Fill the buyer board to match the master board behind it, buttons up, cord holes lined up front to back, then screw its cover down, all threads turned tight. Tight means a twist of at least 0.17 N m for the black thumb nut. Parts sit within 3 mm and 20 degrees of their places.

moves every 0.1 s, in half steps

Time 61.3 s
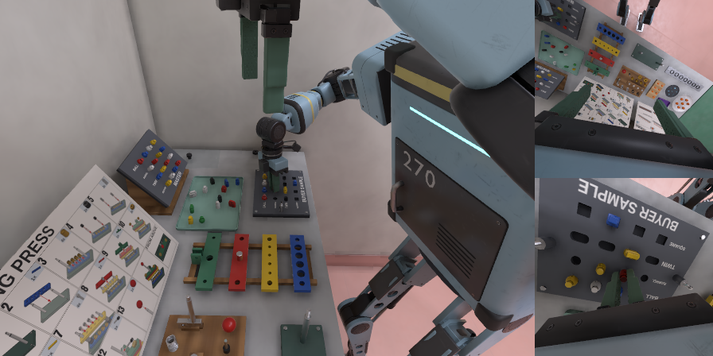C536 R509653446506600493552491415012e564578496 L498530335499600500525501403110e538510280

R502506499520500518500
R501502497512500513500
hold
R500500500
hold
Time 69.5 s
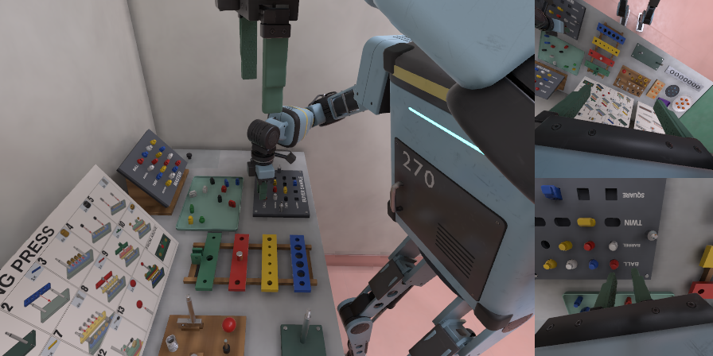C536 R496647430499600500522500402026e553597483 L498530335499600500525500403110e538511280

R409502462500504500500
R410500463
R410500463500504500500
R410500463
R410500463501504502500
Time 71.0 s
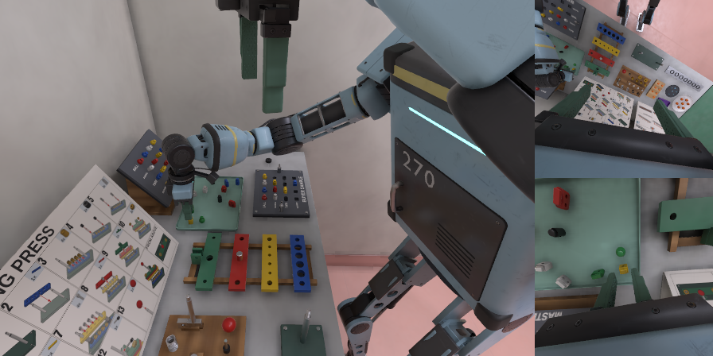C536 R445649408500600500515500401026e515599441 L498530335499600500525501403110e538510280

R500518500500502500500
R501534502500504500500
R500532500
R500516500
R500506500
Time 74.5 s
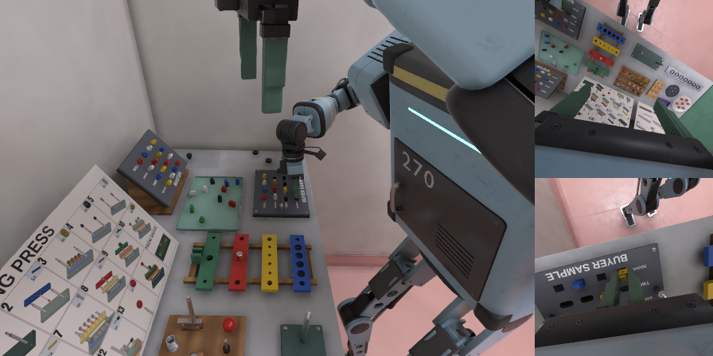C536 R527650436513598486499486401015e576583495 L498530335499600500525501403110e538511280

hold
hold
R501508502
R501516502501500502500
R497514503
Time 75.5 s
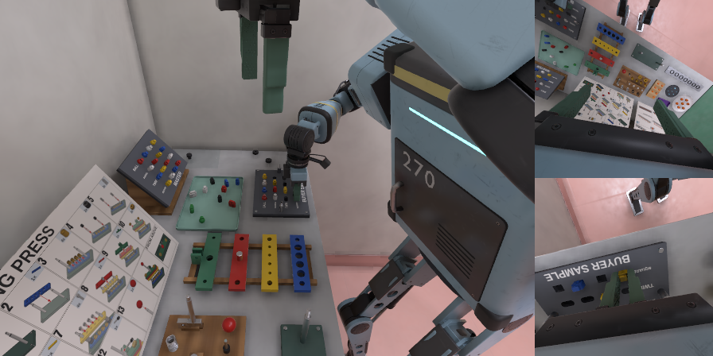C536 R527654436501600497499497400015e577585494 L498530335499600500525501403110e538511280

R501502497512500513500
hold
R500502500
hold
R500502500500500500510
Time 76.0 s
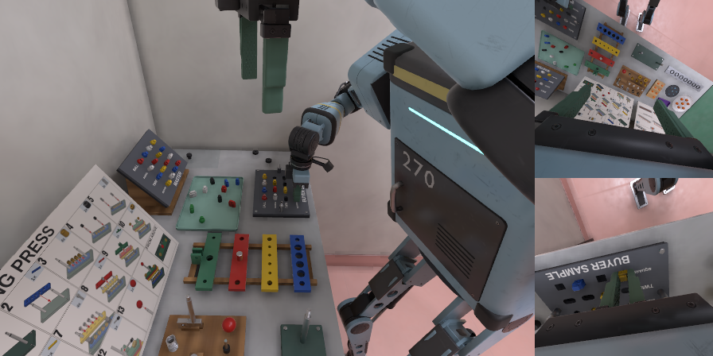C536 R527654436498600500499500400016e577586494 L498530335499600500525501403110e538511280

R500502500500500500508
hold
hold
R500494500
R500472500499500498500
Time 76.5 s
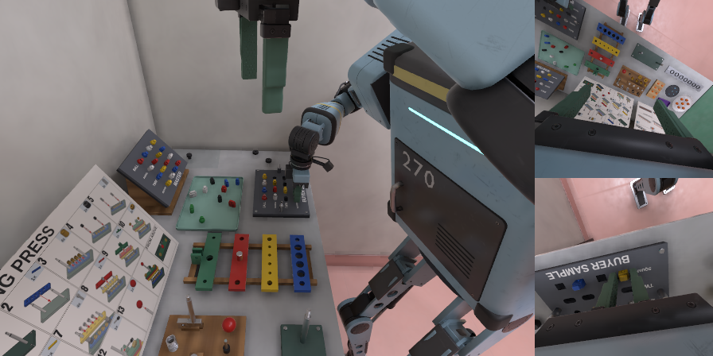C536 R527654436498600500499500400023e577586494 L498530335499600500525501403110e538511280

R496454500498498496500
R465466504499492498500
R431490506501484502500
R410502506503482501500
R401504506500482500500
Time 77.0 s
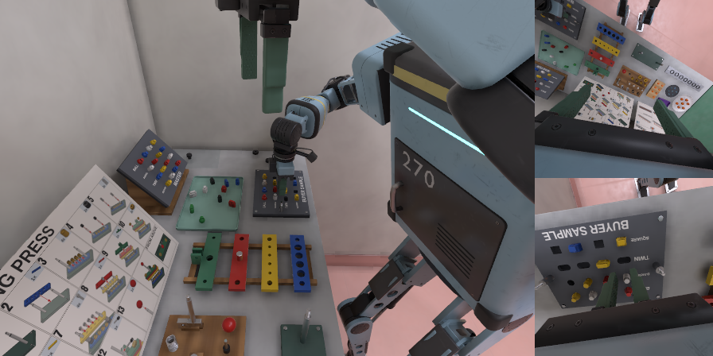C536 R514647436498600500509501400023e565583494 L498530335499600500525501403110e538511280

R397502507500482500500
R396500505500482500500
R395500506500482500500
R395500506500480500500
R395500506501480502500
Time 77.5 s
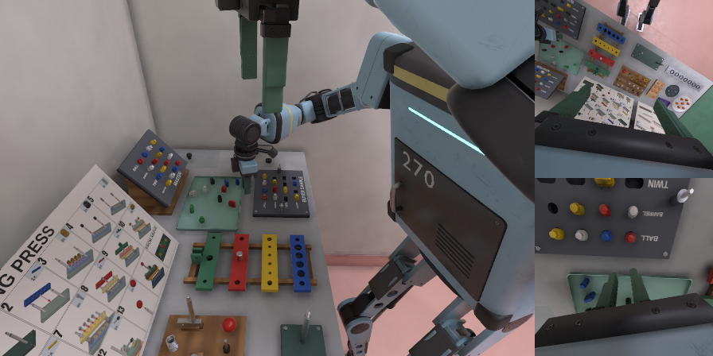C536 R483648438500600500528500404023e548593483 L498530335499600500525500403110e538511280

R395498506501482502500
R395498508501482502500
R393500509501482502500
R393500507501482502500
R395500506501482502500
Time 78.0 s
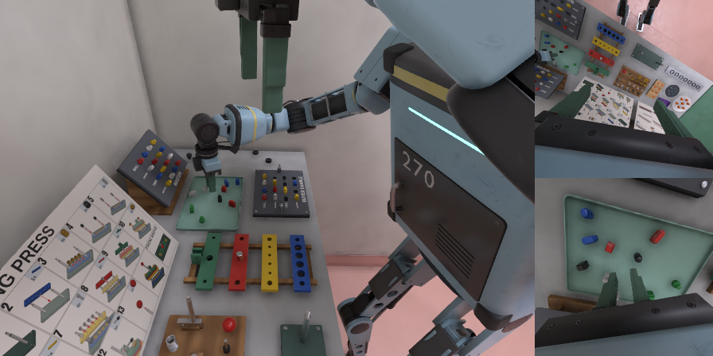C536 R454648439500600500545500411023e528596468 L498530335499600500525500403110e538511280

R405504506501482502500
R422510506501482502500
R455508505501488502500
R484504502
hold
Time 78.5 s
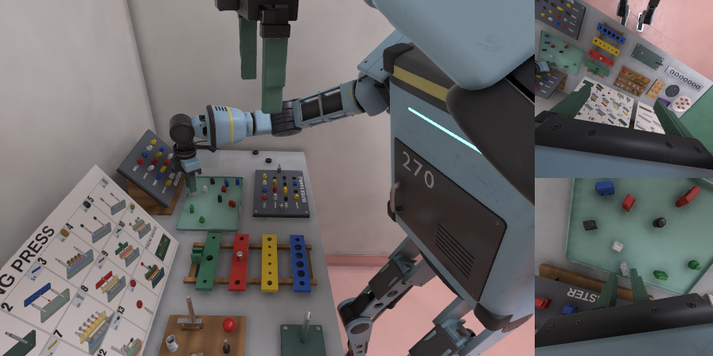C536 R440649440500600499554499416023e516592455 L498530335499600500525501403110e538511280

hold
R500506500500510500500
R502512499500518500500
R502524499500514500500
R500532500
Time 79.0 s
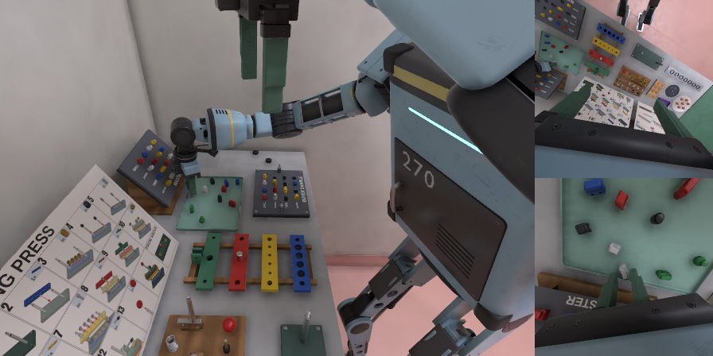C536 R440652440500600500547500412023e516593454 L498530335499600500525501403110e538511280

R500522500
R500508500
hold
R502500499500500500477
hold
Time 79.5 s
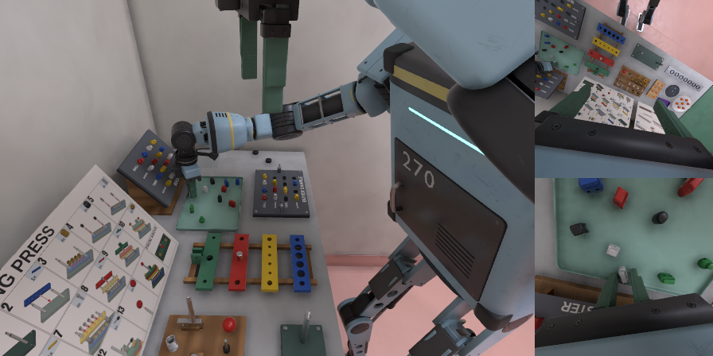C536 R440655439500600499547500411016e516594453 L498530335499600500525501403110e538511280

hold
hold
hold
hold
R500476500500496500500
R500436500500490500500
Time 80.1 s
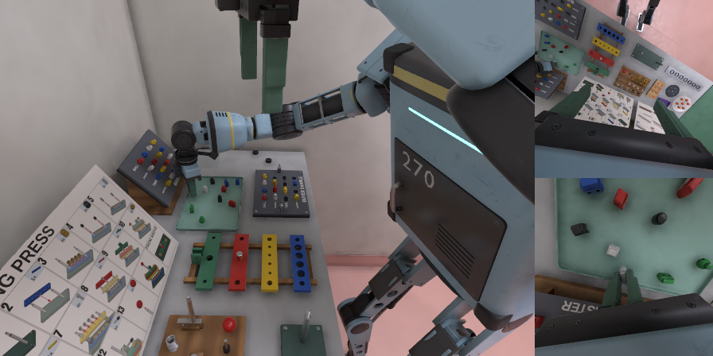C536 R440653439500600500548500412011e516594454 L498530335499600500525501403110e538511280

R517422506497482499500
R549442515496474495500
R576472523496470495500
R589490528494468496500
R596498530493468494500
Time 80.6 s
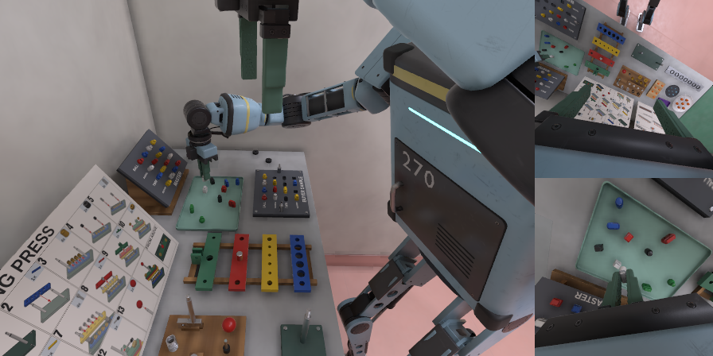C536 R452640443501600498565497424011e527591470 L498530335499600500525501403110e538511280

R598502529493468494500
R597502527494468496500
R596502530492468497500
R594502529492470497500
R587500527492472497500e558412558
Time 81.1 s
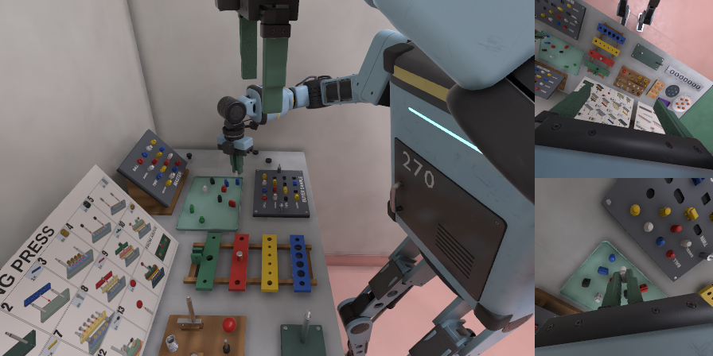C536 R480640453506600493586492449011e547580490 L498530335499600500525501403110e538511280

R581500525494474496500e540376551
R576500523495476498500e516342534
R573502520493476499500e495332515
R576500523493476499500e491344493
R587500527492474497500e498370484
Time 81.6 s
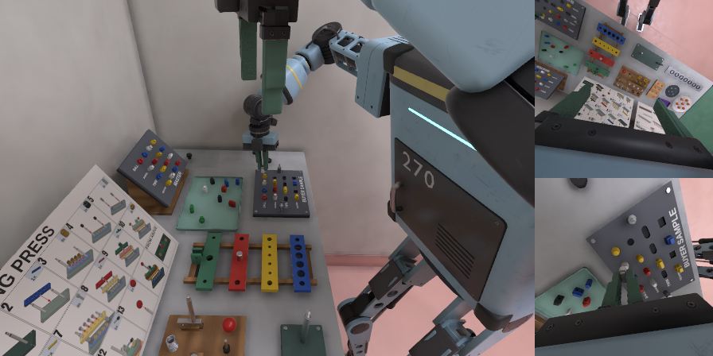C536 R501640459510599490595488472011e550541496 L498530335499600500525500403110e538511280

R586502532491472499500e508404484
R580526526491470499500e507456491
R557538518494472500500e507498501
R525544509496478500500e504530509
R506538504496486500500
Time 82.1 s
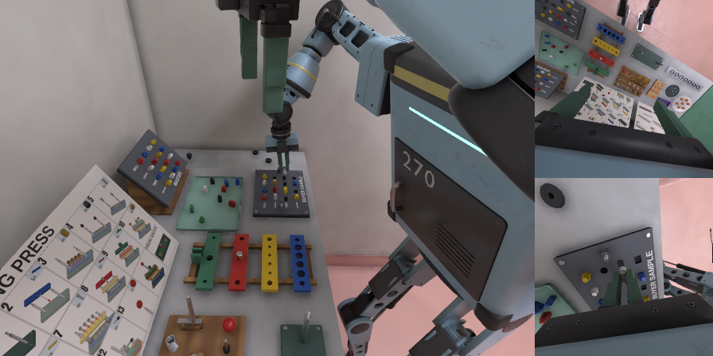C536 R518646465513598487599487496011e552532495 L498530335499600500525501403110e538511280

R500520500
hold
hold
hold
R500510500
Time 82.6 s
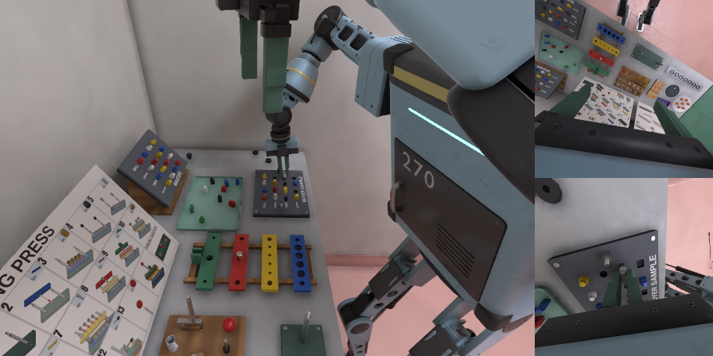C536 R518650465513598486599487501011e552534496 L498530335499600500525501403110e538511280

R501516502
R497512503
R495506504501500502500
R497506503507500508500
R499508503514500514500
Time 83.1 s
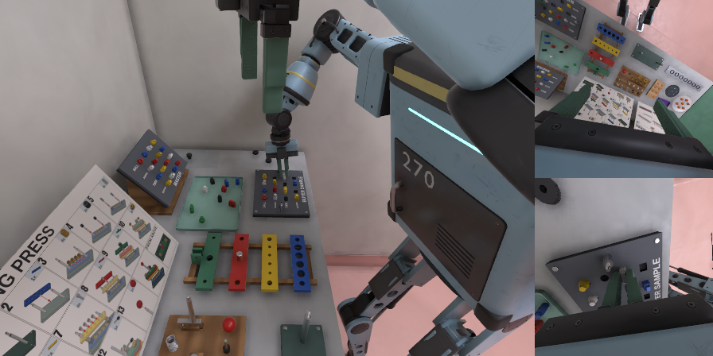C536 R518653466511599488599489500011e552537496 L498530335499600500525501403110e538511280

R500508500518498518500
R502506499518498518500
R501502497511500511500
hold
hold
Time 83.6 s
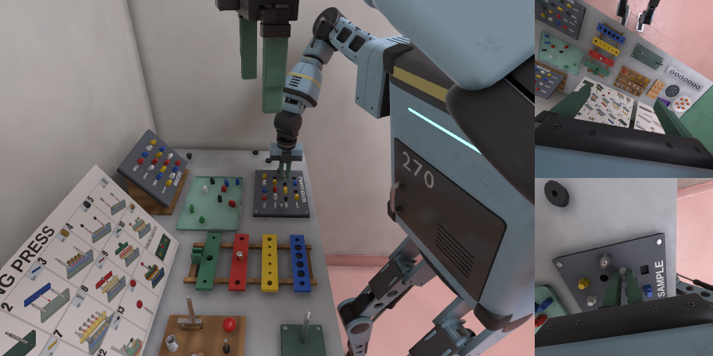C536 R518654465500600499600500500011e551535496 L498530335499600500525501403110e538511280

hold
hold
R500502500500500500510
R500502500500500500508
hold
hold
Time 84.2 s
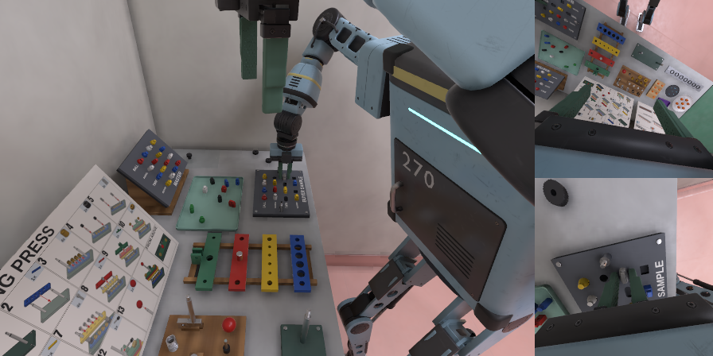C536 R518654465500600499600500500019e551536496 L498530335499600500525501403110e538511280

R500494500
R500472500
R495454498500502500507
R470466491500504500500
R443490482500508500500
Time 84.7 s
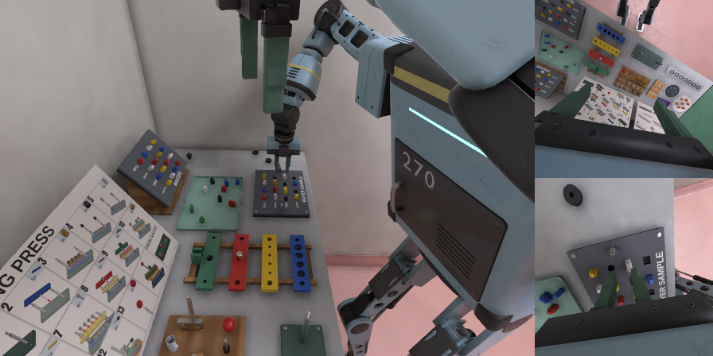C536 R514647464499600499600501498026e551530494 L498530335499600500525501403110e538511280

R424504477500510500500
R413506473500508500500
R411504472500508500500
R411502473501510502500
R411502473501510502500
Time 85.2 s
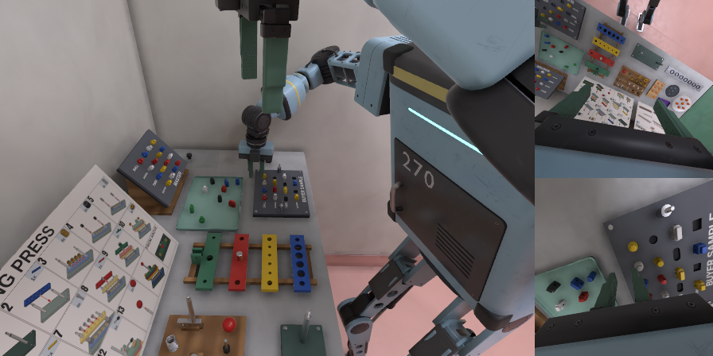C536 R493647457499600499599500489026e552562497 L498530335499600500525501403110e538511280

R411502472503510501500
R410500470503510501500
R412500469503510501500
R420504474503510501500
R436508481501508502500
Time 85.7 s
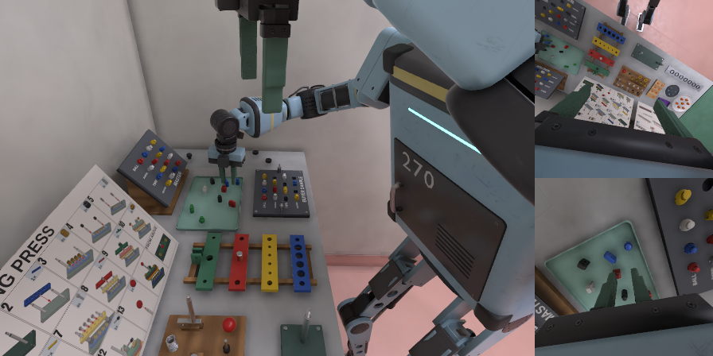C536 R468648448500600499598500479026e540589482 L498530335499600500525501403110e538511280

R464506491501504502500
R488502496501502502500
hold
hold
R501518502
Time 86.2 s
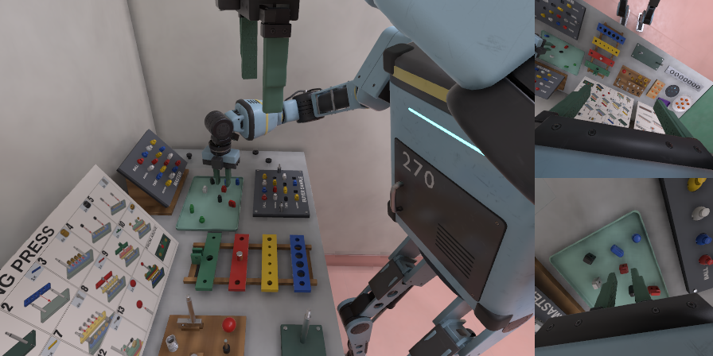C536 R465649447499600500597501477026e536591478 L498530335499600500525501403110e538511280

R501534502500502500500
R501532502
R500516500
R500506500
hold
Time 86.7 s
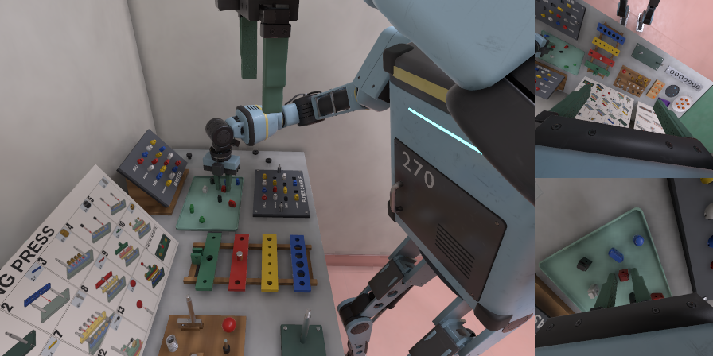C536 R465655447500600500597500476026e537593477 L498530335499600500525501403110e538511280

hold
R500500500500500500474
hold
hold
hold
R500494500
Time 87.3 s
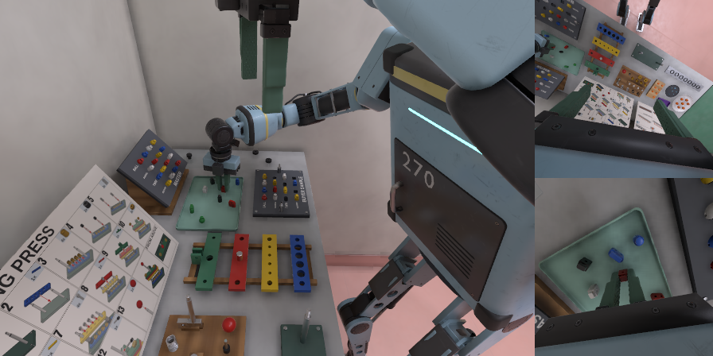C536 R465655447499600500597500476015e537593477 L498530335499600500525501403110e538511280

R500464500499506498500
R503436501499516498500
R522448506497526497500
R546480512496532495500
R561496516496534495500
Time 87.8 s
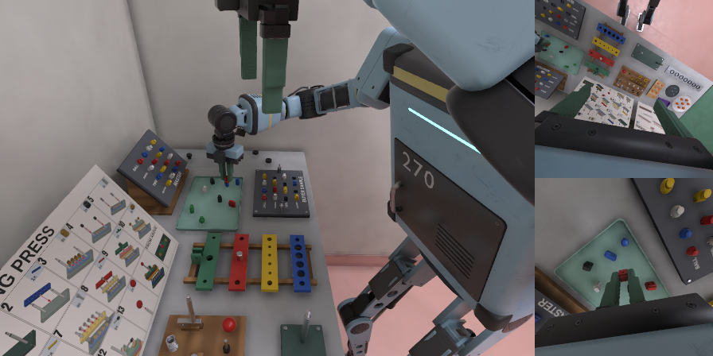C536 R469645448501600498593498462015e540589482 L498530335499600500525501403110e538511280

R565498517498534494500
R566500519498534494500
R566500519498534494500
R567500520498534494500
R566500519498534494500e533410538
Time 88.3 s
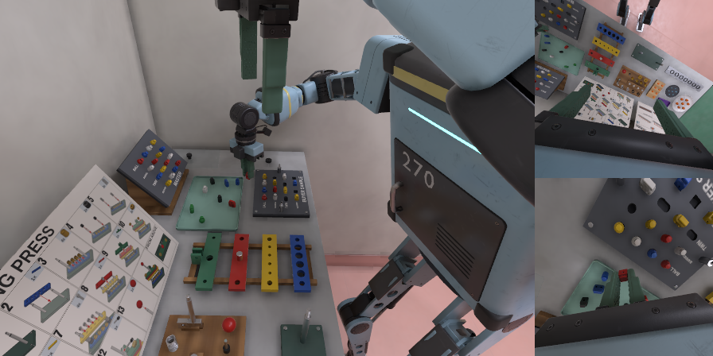C536 R488644454504600495573494432015e552576493 L498530335499600500525501403110e538511280

R558500515498530494500e509388529
R548500511498524494500e479362513
R545500510498522494500e462354496
R552500516498528494500e465366482
R560498519498532494500
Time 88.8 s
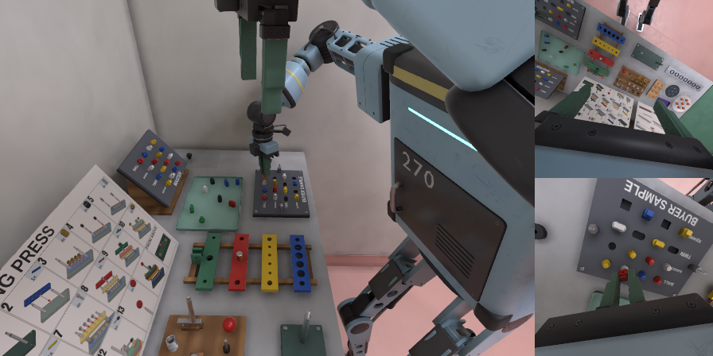C536 R501645457507599493556490418015e548541495 L498530335499600500525501403110e538511280

R565498521500536494500
R567498520499536492500
R567498520499534492500
R564500519501534491500
R559502517501534491500
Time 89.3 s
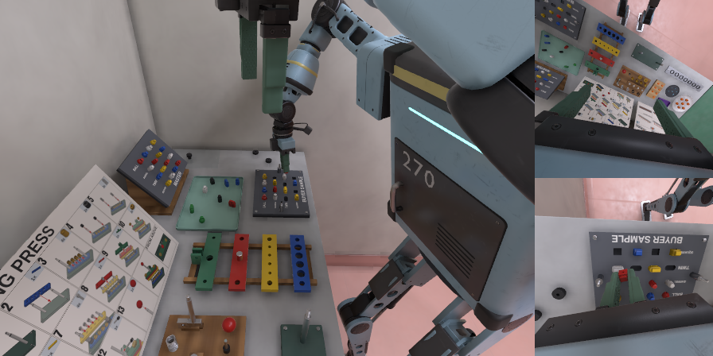C536 R520644464511599489521486403015e549524492 L498530335499600500525501403110e538511280

R548504513501532493500
R529518508500526494500
R512536502500520494500
R502530499
hold
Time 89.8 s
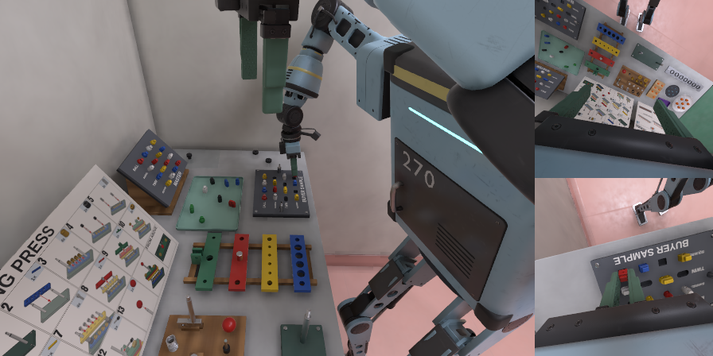C536 R527650466514598486499486401015e549527492 L498530336499600500525501403110e538511280

R500500500501500502500
hold
R500500500
hold
hold
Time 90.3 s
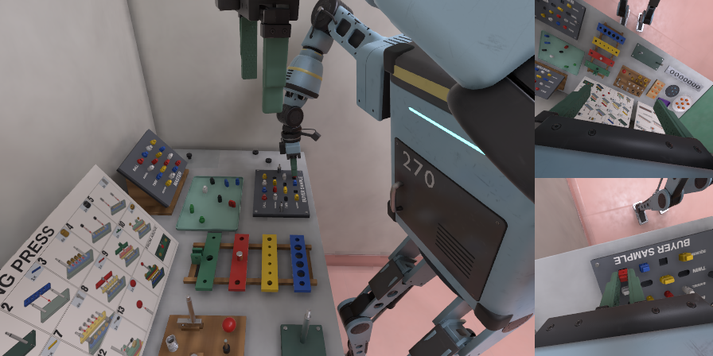C536 R527650466513598486499486401015e548527492 L498530335499600500525501403110e538511280

R499508498
R499516498499500503500
R497514503
R495506509503500501500
R496506506509500507500
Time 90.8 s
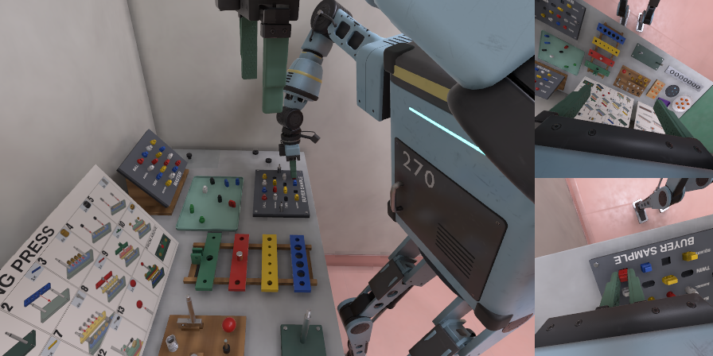C536 R527652466512598486499486401015e548529493 L498530335499600500525501403110e538511280

R499508503514500514500
R501508502518500517500
R502506499518500517500
R502504499512500513500
hold
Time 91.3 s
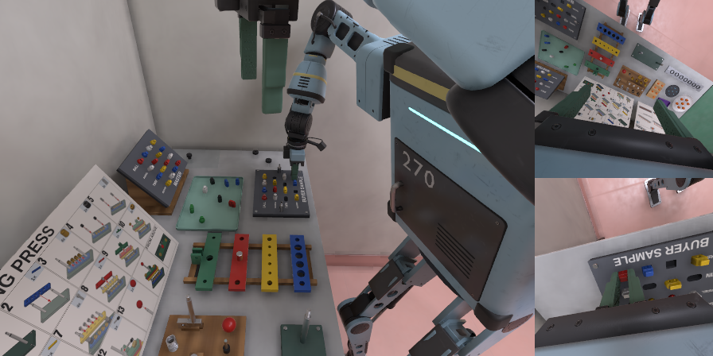C536 R527654466499600499500499400015e549530494 L498530335499600500525501403110e538511280

hold
hold
R500502500500500500510
R500502500500500500508
hold
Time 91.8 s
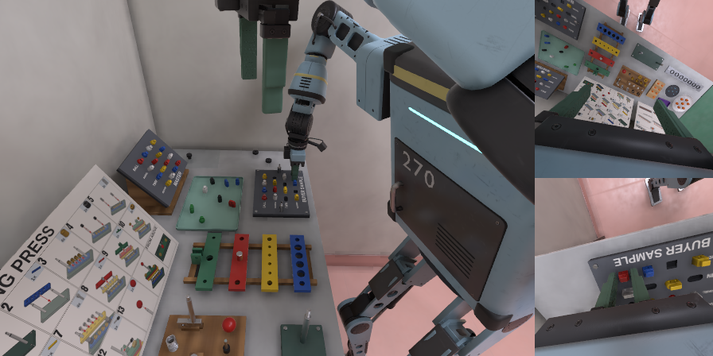C536 R527654466498600500500500400023e549530494 L498530335499600500525501403110e538511280

hold
R500490500
R500466500
R491454493500504500500
R464472476502510499500
